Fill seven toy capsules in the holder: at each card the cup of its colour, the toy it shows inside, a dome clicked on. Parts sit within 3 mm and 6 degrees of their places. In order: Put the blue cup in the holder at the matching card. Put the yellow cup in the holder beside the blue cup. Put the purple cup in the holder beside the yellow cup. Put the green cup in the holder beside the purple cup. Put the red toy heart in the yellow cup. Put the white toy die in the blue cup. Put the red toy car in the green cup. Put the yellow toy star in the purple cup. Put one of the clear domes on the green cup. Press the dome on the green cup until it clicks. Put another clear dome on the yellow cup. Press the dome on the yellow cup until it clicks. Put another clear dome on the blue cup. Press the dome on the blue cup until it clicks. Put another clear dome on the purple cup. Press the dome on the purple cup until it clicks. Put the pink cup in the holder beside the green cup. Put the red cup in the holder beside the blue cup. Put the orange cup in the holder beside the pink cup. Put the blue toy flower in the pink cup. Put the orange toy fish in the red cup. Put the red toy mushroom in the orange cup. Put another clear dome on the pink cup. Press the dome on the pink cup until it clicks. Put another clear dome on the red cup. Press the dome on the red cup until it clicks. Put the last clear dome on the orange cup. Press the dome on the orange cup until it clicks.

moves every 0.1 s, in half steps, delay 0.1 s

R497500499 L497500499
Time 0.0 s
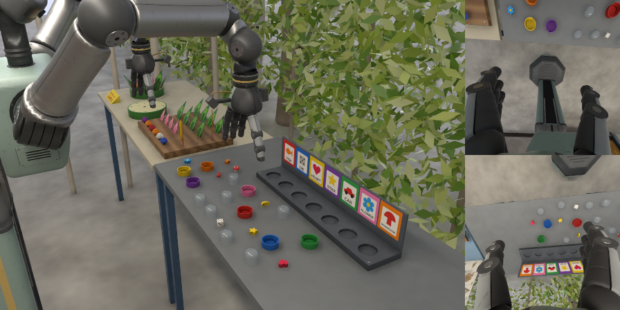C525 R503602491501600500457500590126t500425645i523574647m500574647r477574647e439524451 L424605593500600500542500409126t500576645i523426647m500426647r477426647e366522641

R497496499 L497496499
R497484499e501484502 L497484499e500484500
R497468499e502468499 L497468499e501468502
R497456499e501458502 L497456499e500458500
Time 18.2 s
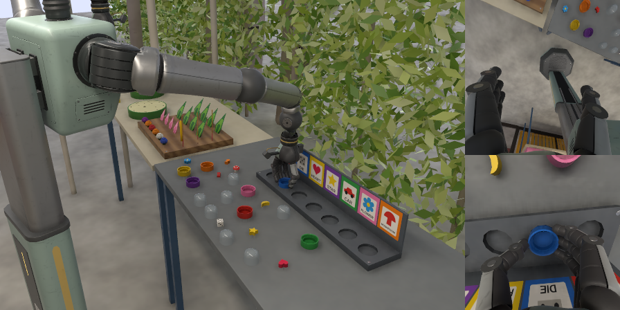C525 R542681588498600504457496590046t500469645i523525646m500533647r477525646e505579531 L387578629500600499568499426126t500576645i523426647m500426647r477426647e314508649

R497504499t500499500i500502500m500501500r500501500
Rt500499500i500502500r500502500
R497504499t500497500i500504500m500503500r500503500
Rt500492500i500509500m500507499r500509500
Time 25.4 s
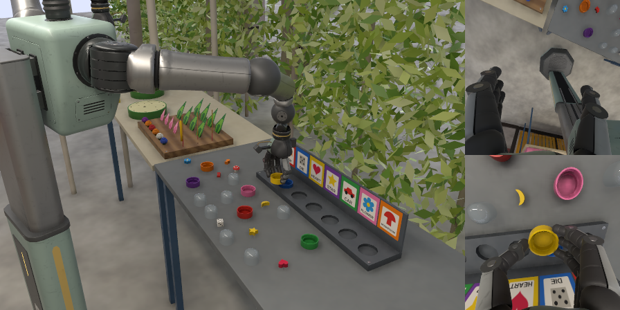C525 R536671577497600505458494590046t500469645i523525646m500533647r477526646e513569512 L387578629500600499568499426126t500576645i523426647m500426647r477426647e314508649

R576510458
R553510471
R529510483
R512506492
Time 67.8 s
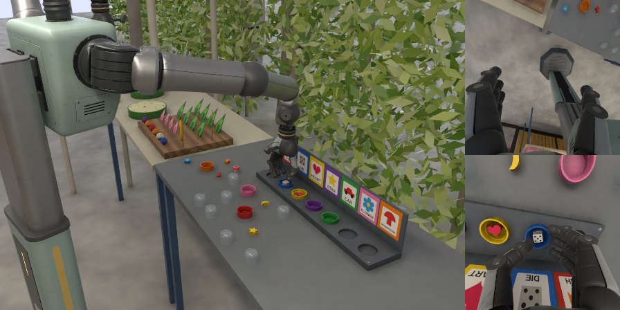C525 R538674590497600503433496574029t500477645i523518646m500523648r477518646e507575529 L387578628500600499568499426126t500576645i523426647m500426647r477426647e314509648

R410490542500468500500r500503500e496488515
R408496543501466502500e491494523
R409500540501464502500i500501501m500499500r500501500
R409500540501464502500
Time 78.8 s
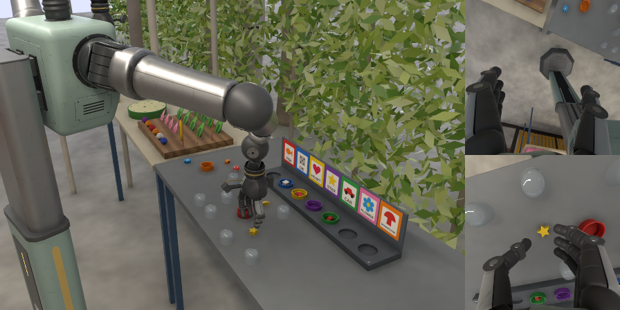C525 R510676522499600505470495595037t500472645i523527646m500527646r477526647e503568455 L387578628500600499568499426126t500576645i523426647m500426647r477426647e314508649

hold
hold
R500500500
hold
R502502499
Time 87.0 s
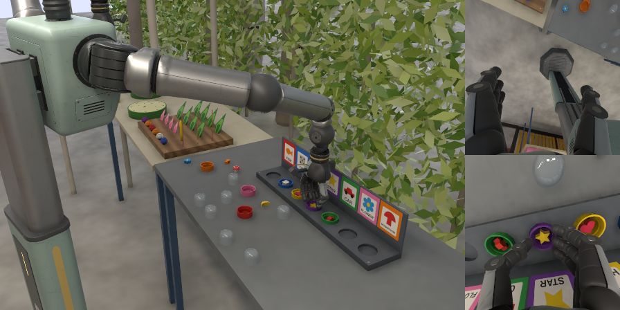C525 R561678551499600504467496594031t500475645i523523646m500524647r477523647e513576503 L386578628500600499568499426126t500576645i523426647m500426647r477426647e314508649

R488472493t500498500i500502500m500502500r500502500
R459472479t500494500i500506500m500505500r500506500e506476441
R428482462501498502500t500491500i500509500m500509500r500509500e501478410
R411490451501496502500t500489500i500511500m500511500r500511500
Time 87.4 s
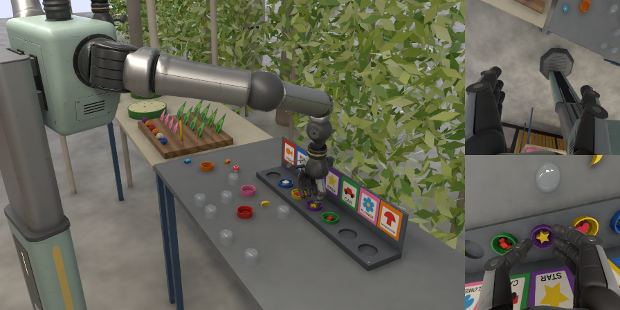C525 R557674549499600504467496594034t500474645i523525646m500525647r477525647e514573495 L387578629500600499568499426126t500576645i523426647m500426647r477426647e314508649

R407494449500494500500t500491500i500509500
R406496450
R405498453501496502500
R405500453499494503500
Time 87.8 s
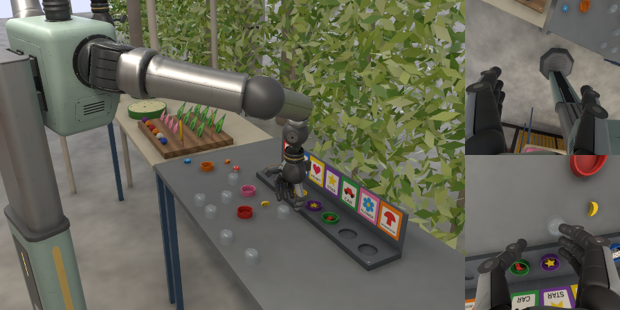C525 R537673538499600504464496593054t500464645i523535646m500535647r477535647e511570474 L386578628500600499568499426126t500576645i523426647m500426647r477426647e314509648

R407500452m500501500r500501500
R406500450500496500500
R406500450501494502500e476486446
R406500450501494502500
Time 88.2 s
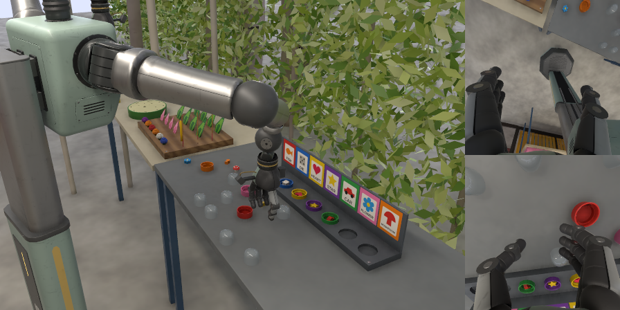C525 R517673528499600504461496592056t500462645i523536646m500536647r477536647e505569460 L387578628500600499568499426126t500576645i523426647m500426647r477426647e314509649

R407500452500496500500
R415504454498496501500
R427506460
R448506473501498502500
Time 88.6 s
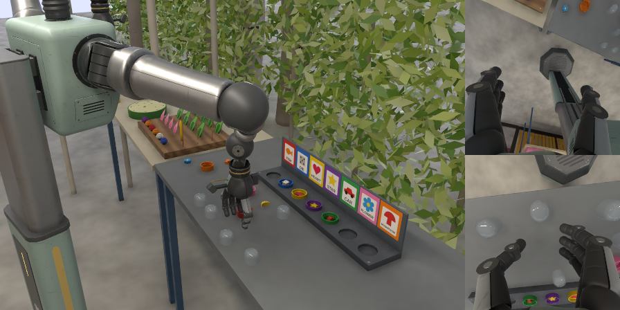C525 R497673517498600504458496591056t500462645i523536646m500536647r477536647e500567450 L386578628500600499568499426126t500576645i523426647m500426647r477426647e314508649

R470506484
R487504492500498500500
hold
hold
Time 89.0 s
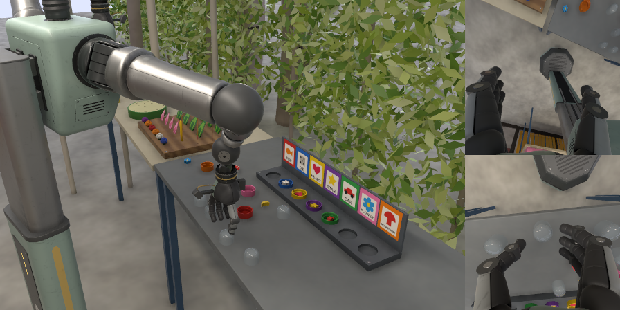C525 R489674513498600504457495590056t500462645i523536646m500536647r477536647e497566446 L386578628500600499568499426126t500576645i523426647m500426647r477426647e314508649

hold
hold
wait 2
R497512502
R496524505
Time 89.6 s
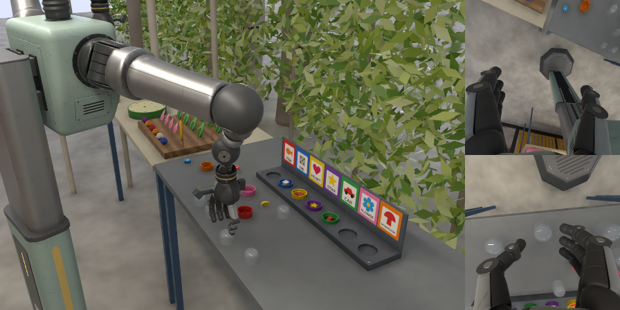C525 R489675513498600504456495590056t500462645i523536646m500536647r477536647e497566446 L386578628500600499568499426126t500576645i523426647m500426647r477426647e314508649

R498534504
R498540501t500502500i500498500m500498500r500498500
R499534498t500505500i500495500m500495500r500495500
R499520498t500509500i500492500m500491500r500491500
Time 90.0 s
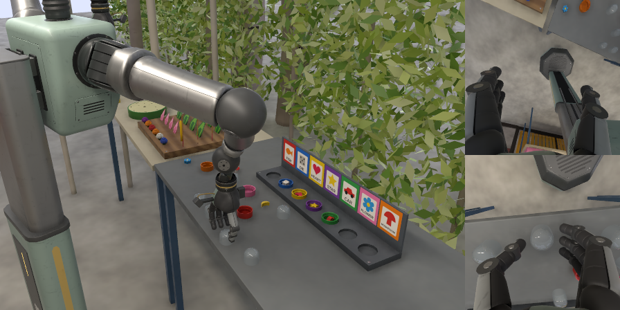C525 R489682514498600504456496590055t500463645i523536646m500536647r477536647e499569449 L387578628500600499568499426126t500576645i523426647m500426647r477426647e314508649

R499508498t500511500i500489500m500489500r500489500
Rt500512500i500488500m500488500r500488500
Rt500508500i500489500m500493500r500489500
Rt500501500i500502500m500498499r500501500
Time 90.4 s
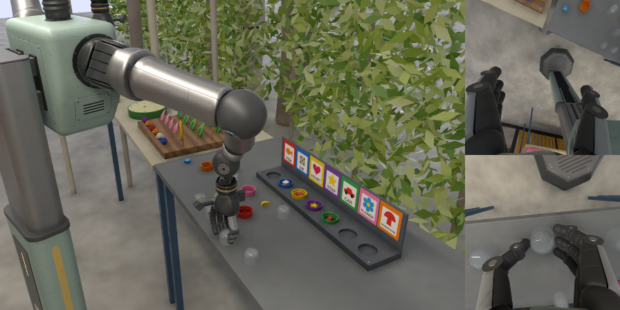C525 R489684514498600504456495590039t500471645i523524647m500528648r477524647e499570450 L386578628500600499568499426126t500576645i523426647m500426647r477426647e314508649

R498502501t500504498i500503499m500496498r500503499
Rm500495498
R499498498t500508498i500498499m500491498r500498499
R499484498i500497500
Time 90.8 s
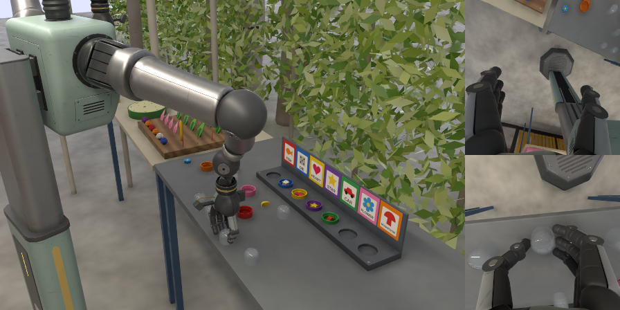C525 R489684514498600504456495590039t500472645i523525646m500529647r477524646e499570450 L386578628500600499568499426126t500576645i523426647m500426647r477426647e314508649

R504468502
R523454506
R548446511
R572456517
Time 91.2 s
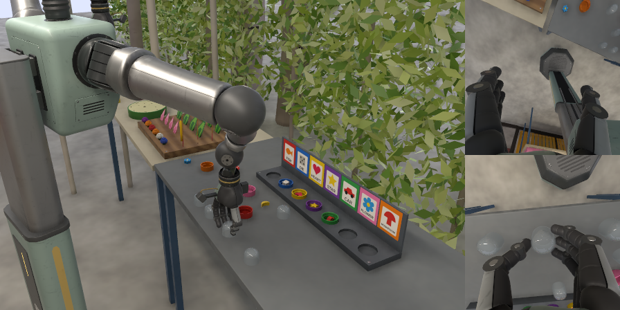C525 R493676515498600504456495590039t500473645i523522646m500529647r477522646e499568448 L386578628500600499568499426126t500576645i523426647m500426647r477426647e314508649

R587472521
R593486524
R597492521e522498536
R596498520500500500500e522498536
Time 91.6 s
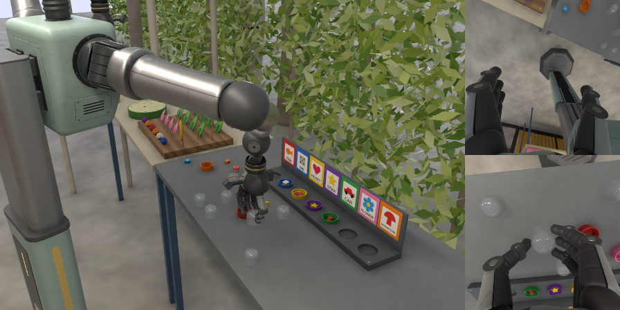C525 R512670519498600504456495590039t500473645i523522646m500529647r477522646e501566451 L387578628500600499568499426126t500576645i523426647m500426647r477426647e314508649

R597500521e521500539
R594502521
R595500522
R595502522
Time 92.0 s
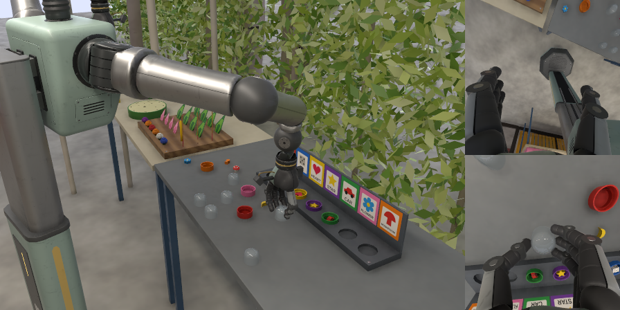C525 R534670524497600504456495590039t500473645i523522646m500529647r477522646e506567460 L387578628500600499568499426126t500576645i523426647m500426647r477426647e314508649

R594502521502500499500
R596502520
R593502519
R584506518
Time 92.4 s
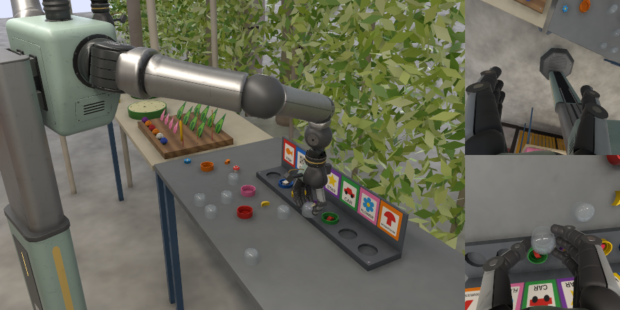C525 R555670529497600505456494590039t500473645i523522646m500529647r477522646e511569474 L387578628500600499568499426126t500576645i523426647m500426647r477426647e314508649

R572508514
R549510508
R527510504
R512506499
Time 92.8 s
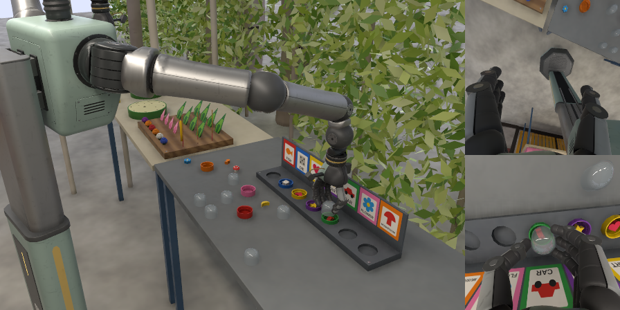C525 R569672532497600505456494590039t500473645i523522646m500529647r477522646e513572491 L387578629500600499568499426126t500576645i523426647m500426647r477426647e314509649

hold
hold
hold
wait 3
R496504498498500501500
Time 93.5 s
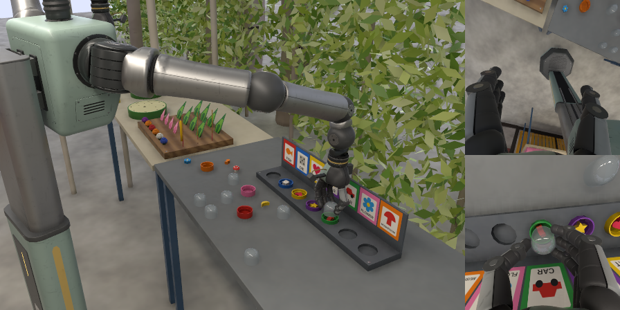C525 R570673532498600505456495590039t500473645i523522646m500529647r477522646e513573494 L387578628500600499568499426126t500576645i523426647m500426647r477426647e314509649

R496510498
R496514498499500503500
R499512498
R499506498
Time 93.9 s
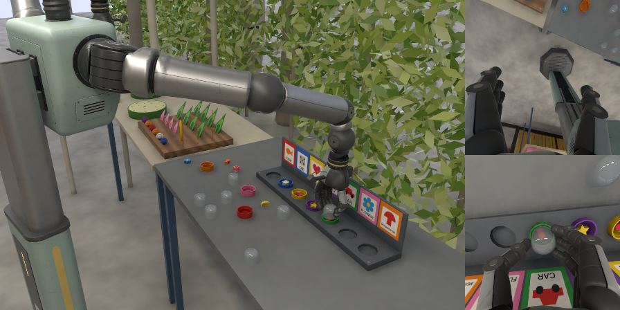C525 R570675532496600504456494590039t500473645i523522646m500529647r477522646e513574496 L387578628500600499568499426126t500576645i523426647m500426647r477426647e314509649

R497502499
hold
hold
R497500499500502500500t500504499m500492499
R499500498500504500500t500501500m500497500
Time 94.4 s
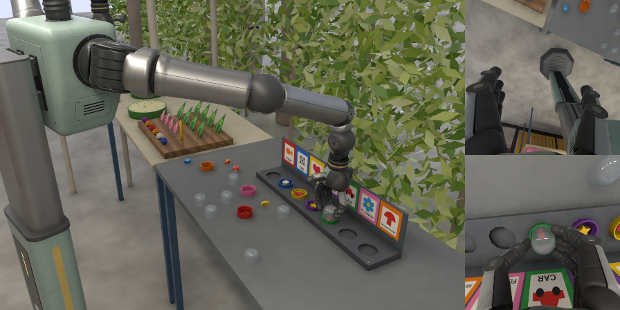C525 R570676532496600504456494590039t500473645i523522646m500529647r477522646e513574497 L386578628500600499568499426126t500576645i523426647m500426647r477426647e314509649

Rt500499500m500501500
Ri500501500r500501500
Rt500499500i500502500r500502500
Rt500499500m500501500
Rt500497500i500504500m500503500r500504500
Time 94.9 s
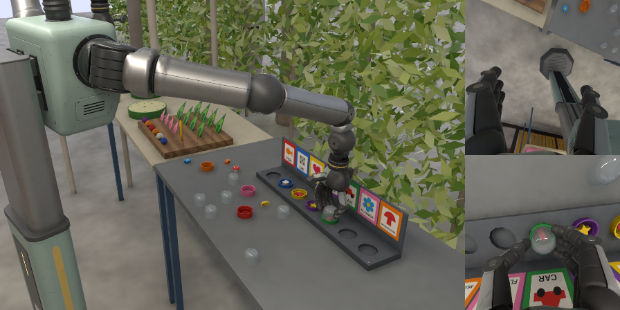C525 R570676532496600504458494591042t500471645i523523646m500531647r477522646e513575497 L387578628500600499568499426126t500576645i523426647m500426647r477426647e314509649

R497496499t500492499i500509500m500507499r500509500
R497480499504500499500t500493500i500510500m500506499r500510500
R496464505508500502500m500502499r500508500
R489464520511498505500i500504501m500499500r500505501
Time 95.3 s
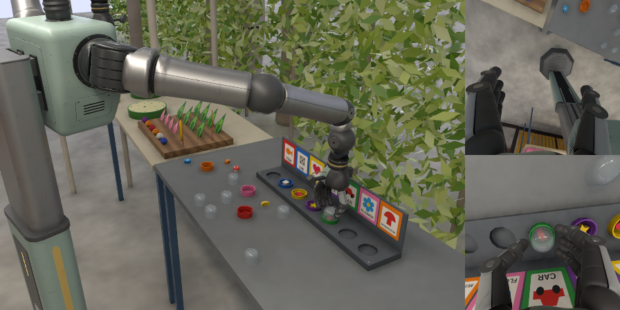C525 R570674532496600506458493590052t500466644i523530646m500536647r477530646e513574495 L387578628500600499568499426126t500576645i523426647m500426647r477426647e314509649

R481476540512498504500
R481490540509498503500
R485500525507500503500
R491502511
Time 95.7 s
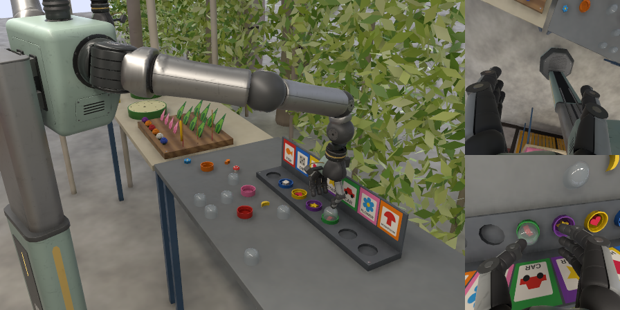C525 R567668539494599513457485589054t500464645i523534647m500535647r477535647e514571492 L386578628500600499568499426126t500576645i523426647m500426647r477426647e314509649

hold
hold
hold
R500514500
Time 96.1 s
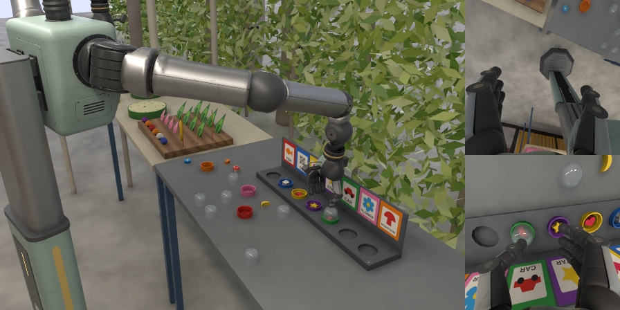C525 R566669540493599515457484589053t500464645i523534647m500535647r477535647e513572492 L387578628500600499568499426126t500576645i523426647m500426647r477426647e314509649

R500526500
R499530498
R497536499
R497534499
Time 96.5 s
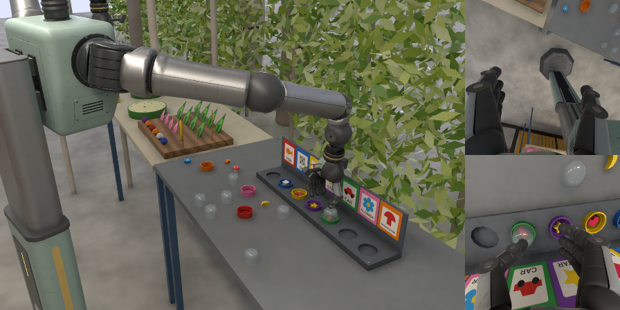C525 R566671540494599513458485589051t500466643i523534647m500535647r477535647e513573494 L386578628500600499568499426126t500576645i523426647m500426647r477426647e314508649

R497528502t500496503
R497508502t500495503e501496494
R497488502t500494504
R498486501
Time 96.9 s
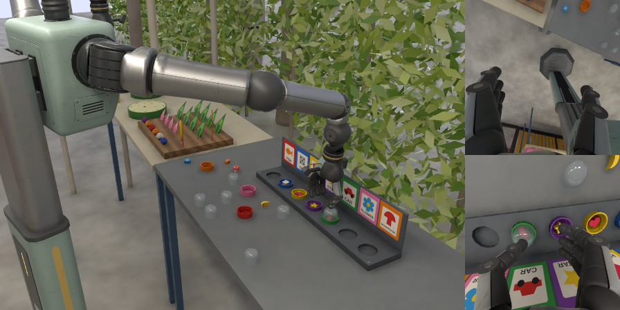C525 R566670540494599513457486589053t500464644i523534647m500535647r477535647e513572494 L386579628500600499568499426126t500576645i523426647m500426647r477426647e314509649

Rt500498501
Rt500501499
Rt500502499
R496498498t500500499i500502500m500502500r500502500
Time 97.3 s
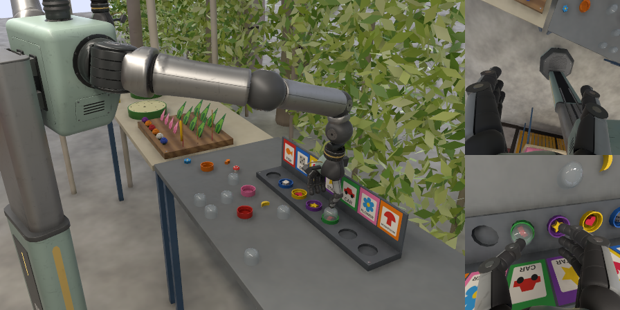C525 R566669540493599514457484589055t500462646i523534647m500535647r477535647e514571493 L386578628500600499568499426126t500576645i523426647m500426647r477426647e314508649

R489494491
R475490481
R455490463499500498500
R437492446497500499500
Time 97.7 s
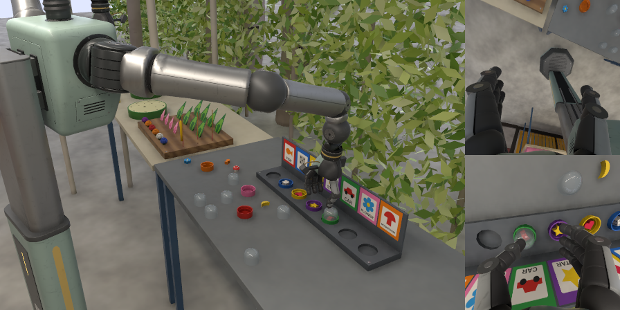C525 R563667538493599514457484589057t500462645i523536647m500536647r477536647e513570487 L387578629500600499568499426126t500576645i523426647m500426647r477426647e314508649

R426494437496500498500
R425496435496500498500
R422498435497500499500
R420498436497498499500
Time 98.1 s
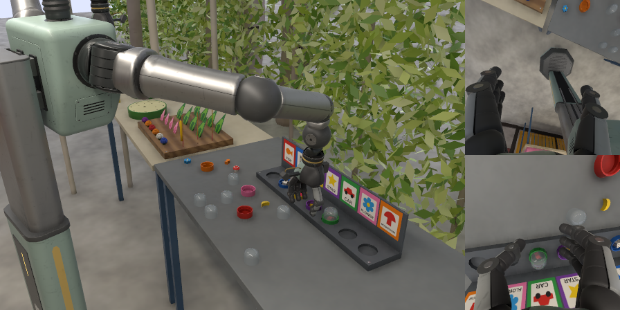C525 R547667524495599511457488590057t500462645i523536647m500537647r477536647e508568466 L386578628500600499568499426126t500576645i523426647m500426647r477426647e314508649

R421498433496498498500
R421500433494500499500
R421500433
R422502435497500499500
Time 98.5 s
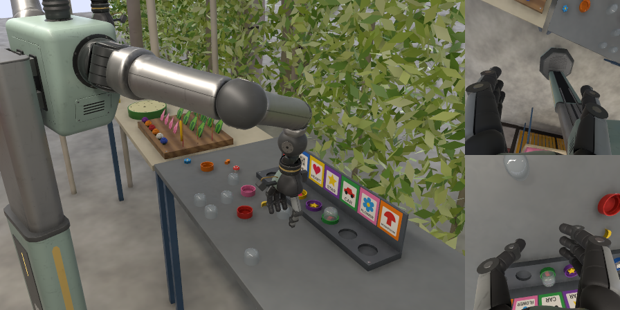C525 R529667510496600508457491590057t500462645i523536647m500537647r477536647e499564448 L387578628500600499568499426126t500576645i523426647m500426647r477426647e314508649

R422508435496500498500
R423512436496500498500
R432520442496500501500
R447526454497500499500
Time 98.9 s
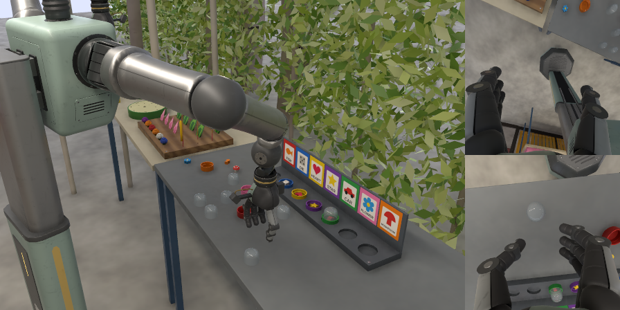C525 R513669496498600506457494590057t500462645i523536647m500537647r477536647e489559435 L386578628500600499568499426126t500576645i523426647m500426647r477426647e314508649

R466526472
R484522487
R494514495498498501500
hold
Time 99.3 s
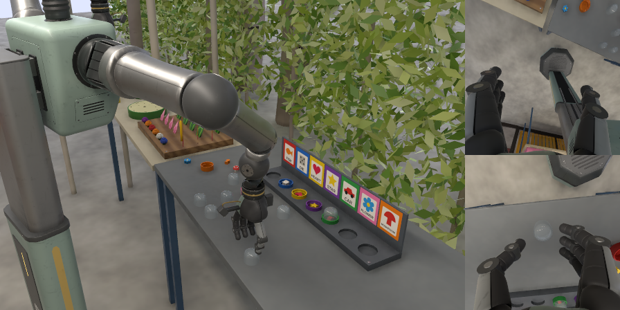C525 R507674490498600505457495590057t500462645i523536647m500537647r477536647e485558432 L386578628500600499568499426126t500576645i523426647m500426647r477426647e314508649

hold
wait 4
R499500503
hold
hold
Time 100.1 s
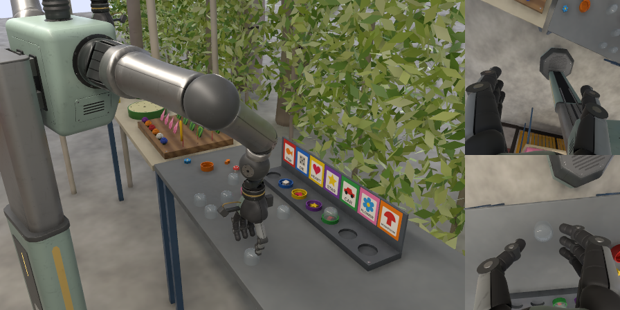C525 R507674491498600504456495590057t500462645i523536647m500537647r477536647e486558433 L386578628500600499568499426126t500576645i523426647m500426647r477426647e314508649

hold
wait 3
R498512501
R497524502
R497536502
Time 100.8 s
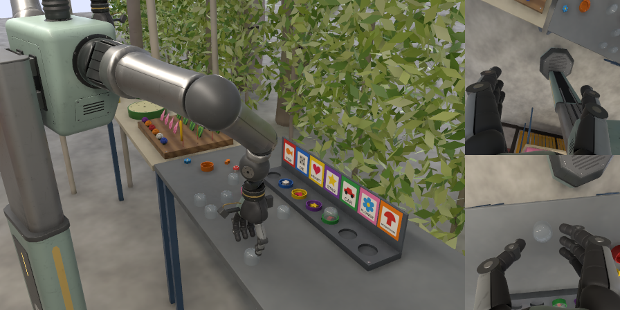C525 R507676491498600504456495590057t500462645i523536647m500537647r477536647e486558433 L386578628500600499568499426126t500576645i523426647m500426647r477426647e314508649

R497540499t500502500i500498500m500498500r500498500
R497532499t500505500i500494500m500495500r500495500
R499522498t500509500i500491500m500491500r500491500
Rt500511500i500489500m500489500r500489500
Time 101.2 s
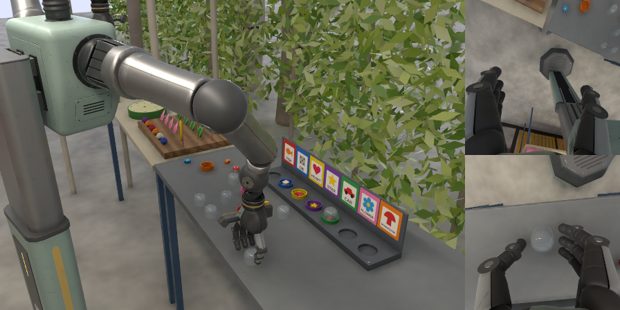C525 R507683491497600504456495590053t500464645i523533647m500534647r477534647e489561436 L387578628500600499568499426126t500576645i523426647m500426647r477426647e314508649

Rt500512500i500488500m500488500r500488500
R499500498i500497500m500492500r500492500
Rt500503499i500500499m500499499r500501499
Rt500505498i500501499m500496498r500502499
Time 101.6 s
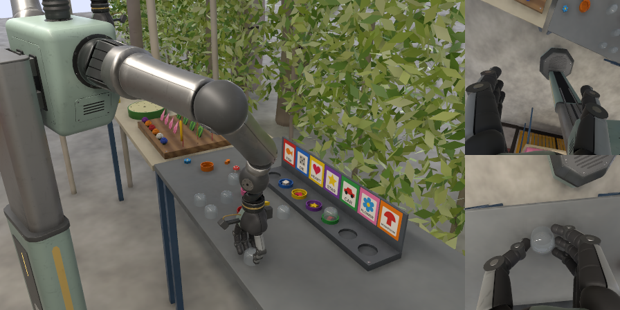C525 R507684491498600504456495590039t500472646i523523647m500528648r477522647e490562436 L386578628500600499568499426126t500576645i523426647m500426647r477426647e314508649

hold
R497498499t500507498i500496500m500491499r500497500
R498482501m500491499
R502466506
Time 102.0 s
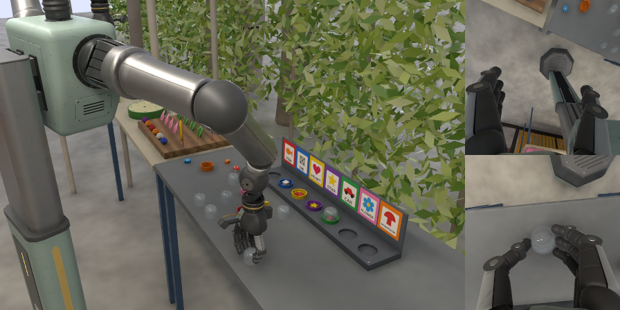C525 R506683491497600504456495590038t500473645i523522646m500529647r477523646e490562436 L387578628500600499568499426126t500576645i523426647m500426647r477426647e314508649

R514452527m500491498
R529444553
R541456574
R548474588e552522559
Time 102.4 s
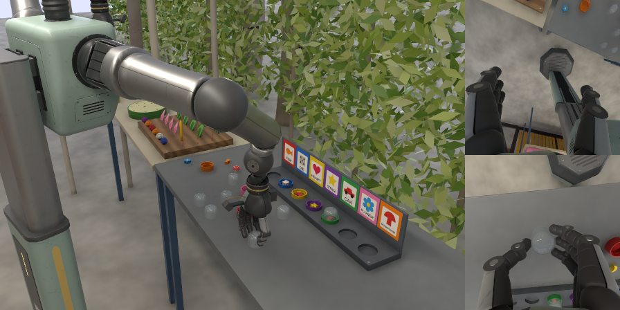C525 R511673499498600504456495590038t500473645i523520646m500529647r477521646e490561437 L386578628500600499568499426126t500576645i523426647m500426647r477426647e314508649

R551488593e558518574
R554496594e554516579
R550500592
R549502593
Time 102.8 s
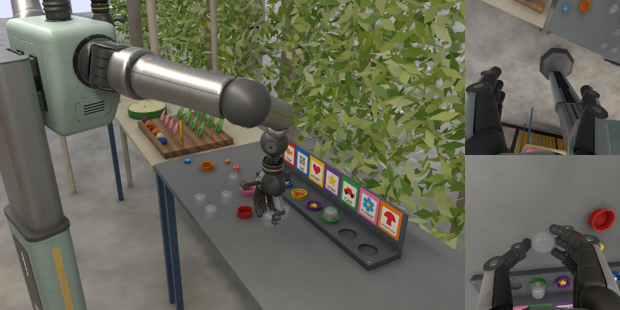C525 R523670519497600504456495590038t500473645i523520646m500529647r477521646e502565452 L387578628500600499568499426126t500576645i523426647m500426647r477426647e314509649

R550502594502500499500
R550502592
R550502592
R550502592
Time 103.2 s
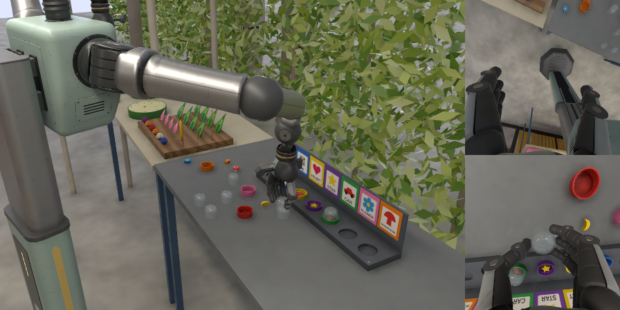C525 R534670540497600504456495590038t500473645i523520646m500529647r477521646e510569472 L387578628500600499568499426126t500576645i523426647m500426647r477426647e314509649

R550502592
R550504592502500499500
R545506583e501504605
R540508570
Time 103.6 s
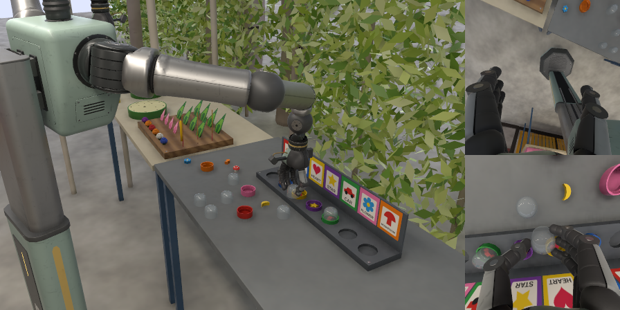C525 R546671560497600505456494590038t500473645i523520646m500529647r477521646e514573495 L387578628500600499568499426126t500576645i523426647m500426647r477426647e314509648

R528508549
R515510526
R506506508
R500502500
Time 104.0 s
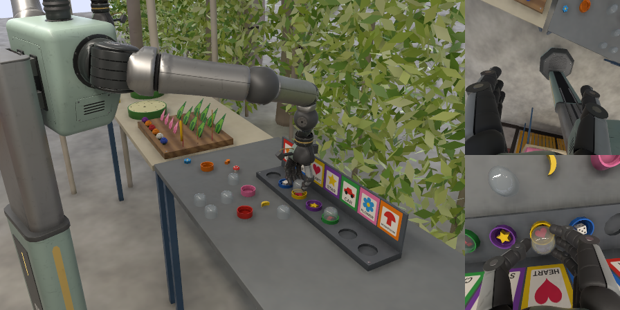C525 R551673570497600505456495590038t500473645i523520646m500529647r477521646e512574512 L386578629500600499568499426126t500576645i523426647m500426647r477426647e314509648

hold
hold
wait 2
R498500497
hold
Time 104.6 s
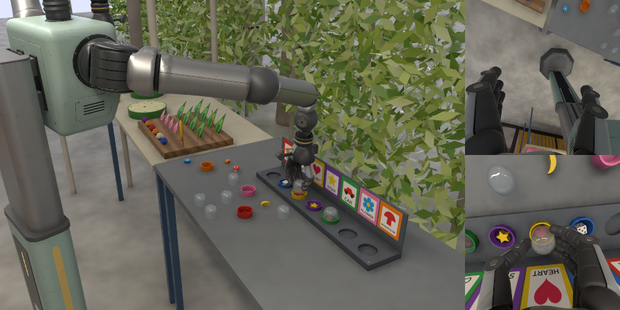C525 R551673570498600505456495590038t500473645i523520646m500529647r477521646e512574512 L386578628500600499568499426126t500576645i523426647m500426647r477426647e314509649

hold
R499500498
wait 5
R499504498501500502500
R499506498
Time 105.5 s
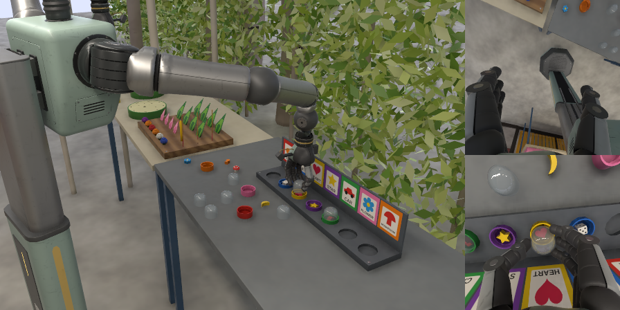C525 R551673569498600505456495590038t500473645i523520646m500529647r477521646e512574512 L386578628500600499568499426126t500576645i523426647m500426647r477426647e314509648

R499510498
R497510499498500501500
R497508499
hold
